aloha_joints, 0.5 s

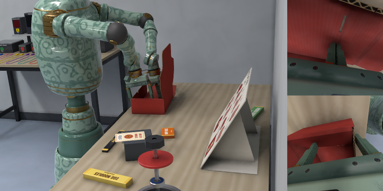R joints 91 17 -126 109 80 -70 35, 382 -74 68, 17 -1 -98, -98 2 -17, 97. L joints 83 26 -123 97 75 -63 105, 435 136 16, 18 0 -98, -1 100 0, 2. Torso joints 376. Base. Camera 831 -1851 686, -23 92 -31, 97 22 -7
[1.441, 0.452, -2.143, 1.685, 1.313, -1.094, 1.839, 0.02, 1.594, 0.293, -2.199, 1.901, 1.396, -1.215, 0.611, 0.88, 0.376, 0.000, 0.000, 0.000]

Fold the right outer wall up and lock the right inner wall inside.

[1.426, 0.446, -2.147, 1.668, 1.302, -1.082, 1.826, 0.00, 1.555, 0.410, -2.209, 1.846, 1.447, -1.119, -0.130, 0.92, 0.375, 0.000, 0.000, 0.001]
